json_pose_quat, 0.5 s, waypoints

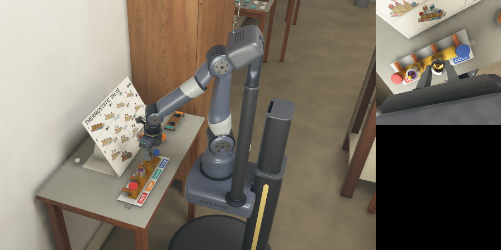R 346 109 114, 15 -2 -99, -14 -99 0, 34. Base. Camera -205 1280 1218, 25 -77 -59, -95 -32 3
{"arm": {"position": [0.346, 0.109, 0.114], "rotation": [0.004, 0.995, -0.069, 0.074], "gripper": 0.034}, "base": [0.000, 0.000, 0.000]}

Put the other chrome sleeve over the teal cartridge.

{"arm": {"position": [0.347, 0.110, 0.109], "rotation": [0.004, 0.995, -0.070, 0.074], "gripper": 0.026}}
